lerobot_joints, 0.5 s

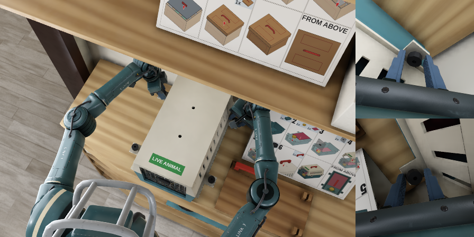R joints 90 17 -93 41 -75 80 -144, 645 -148 1011, 5 27 -96, 23 93 27, 34. L joints 83 20 -74 44 -92 86 142, 643 164 1009, 6 -27 -96, 87 48 -8, 33. Torso joints 445. Base. Camera 54 -166 2248, 37 17 -91, 40 -91 0
{"right_j1.pos": 90.0, "right_j2.pos": 17.5, "right_j3.pos": -92.5, "right_j4.pos": 40.7, "right_j5.pos": -74.8, "right_j6.pos": 79.9, "right_j7.pos": -144.5, "right_grip.pos": 30, "left_j1.pos": 82.9, "left_j2.pos": 19.7, "left_j3.pos": -73.6, "left_j4.pos": 43.7, "left_j5.pos": -91.7, "left_j6.pos": 85.5, "left_j7.pos": 142.0, "left_grip.pos": 30, "t1.pos": 445.3, "forward.pos": 0.0, "left.pos": 0.0, "turn_left.pos": 0.0}

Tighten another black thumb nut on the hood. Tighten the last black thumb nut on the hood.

{"right_j1.pos": 89.7, "right_j2.pos": 17.8, "right_j3.pos": -92.3, "right_j4.pos": 41.5, "right_j5.pos": -75.4, "right_j6.pos": 79.5, "right_j7.pos": -150.4, "right_grip.pos": 30, "left_j1.pos": 82.7, "left_j2.pos": 20.1, "left_j3.pos": -73.5, "left_j4.pos": 44.5, "left_j5.pos": -91.7, "left_j6.pos": 85.2, "left_j7.pos": 151.6, "left_grip.pos": 30, "t1.pos": 445.3, "forward.pos": 0.0, "left.pos": 0.0, "turn_left.pos": 0.0}
